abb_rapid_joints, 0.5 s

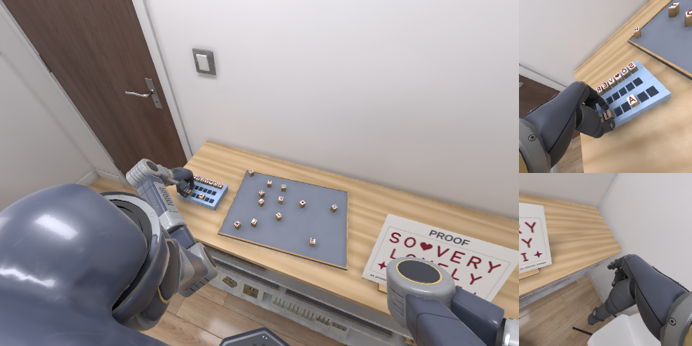R joints -13 59 71 127 -42 -99 -45, 334 -444 257, 0 0 -100, 68 -73 0, 72, tips 15 -12 123, 15 106 124, 6 44 75, -10 40 66, -22 39 60. L joints 40 23 28 80 20 -80 -57, 388 550 47, 0 1 -100, -98 -20 0, 13, tips 15 -26 125, 15 -66 126, 6 -44 66, -10 -42 58, -22 -41 53. Torso joints 640. Base. Head 32 47. Camera 101 43 701, 58 36 -73, 53 -85 0
T_ROB_R: MoveAbsJ [-13.2,58.6,70.9,127.3,-42.5,-98.7,-45.4], vmax, fine, tool0;
T_ROB_R: g_MoveTo 71.9;
T_ROB_R: Set_thumb [15.1,-12.3,123.0];
T_ROB_R: Set_index [15.3,105.5,123.8];
T_ROB_R: Set_middle [6.0,43.8,74.6];
T_ROB_R: Set_ring [-9.8,40.4,66.3];
T_ROB_R: Set_little [-21.7,39.1,60.1];
T_ROB_L: MoveAbsJ [39.8,23.5,28.1,80.2,19.8,-79.5,-56.5], vmax, fine, tool0;
T_ROB_L: g_MoveTo 13.4;
T_ROB_L: Set_thumb [14.5,-26.4,125.0];
T_ROB_L: Set_index [14.8,-65.6,126.1];
T_ROB_L: Set_middle [6.4,-43.9,66.2];
T_ROB_L: Set_ring [-10.4,-41.7,58.4];
T_ROB_L: Set_little [-21.9,-41.1,53.4];
Set_torso [639.8];
Set_base [0.0,0.0,0.0];
Set_head [32.1,47.1];

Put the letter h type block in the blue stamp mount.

T_ROB_R: g_MoveTo 71.7;
T_ROB_R: Set_thumb [14.9,-12.0,123.1];
T_ROB_R: Set_index [15.6,105.6,124.2];
T_ROB_R: Set_middle [6.0,43.9,74.7];
T_ROB_R: Set_ring [-9.8,40.6,66.5];
T_ROB_R: Set_little [-21.3,39.8,60.8];
T_ROB_L: MoveAbsJ [39.7,23.9,27.9,81.6,19.4,-81.1,-55.6], vmax, fine, tool0;
T_ROB_L: g_MoveTo 13.7;
T_ROB_L: Set_thumb [15.1,-26.6,124.0];
T_ROB_L: Set_index [15.1,-66.6,125.2];
T_ROB_L: Set_middle [6.4,-44.5,71.6];
T_ROB_L: Set_ring [-10.3,-41.2,64.7];
T_ROB_L: Set_little [-20.9,-39.4,59.2];
